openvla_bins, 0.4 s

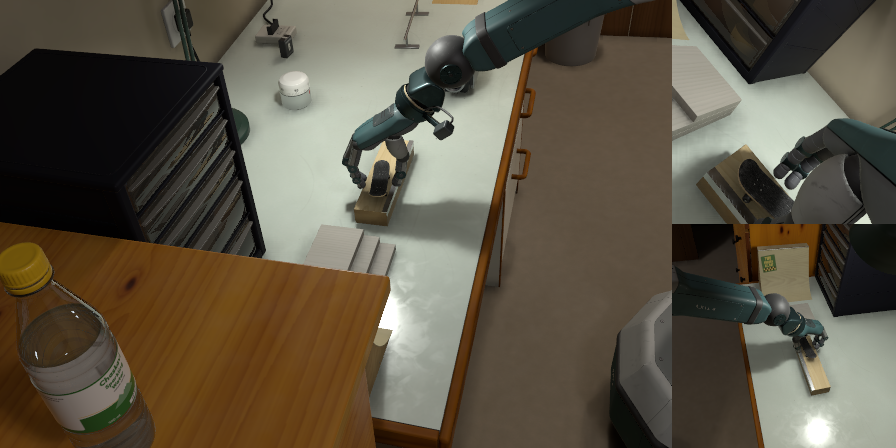R 71 -74 1205, 8 75 66, -99 -2 14, 42, tips 15 18 125, 21 75 126, 4 75 126. Camera 795, -11 -74 -66

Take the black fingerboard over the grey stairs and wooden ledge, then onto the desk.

128 128 128 128 128 128 73 128 133 128 128 122 128 128 120 127
